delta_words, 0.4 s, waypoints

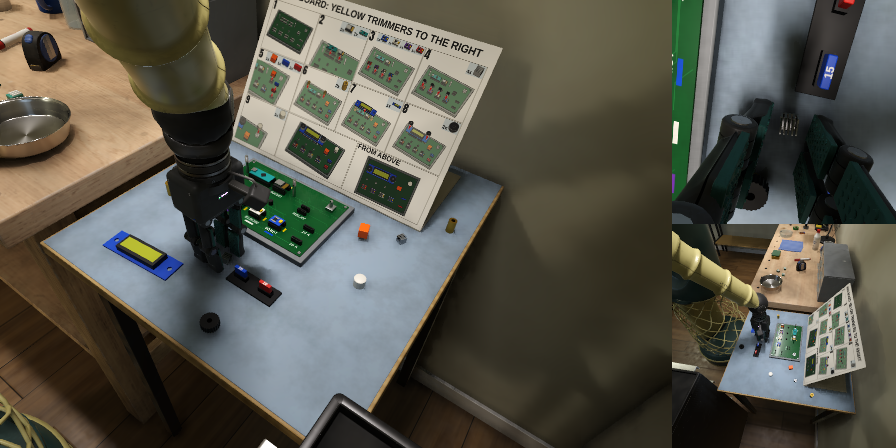R -131 474 423, 1 100 0, -60 1 -80, 28. Base. Camera 494, 6 70 72, 100 -9 0

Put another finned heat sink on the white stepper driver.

R away 1 tipaway 0 close 28 B500500500
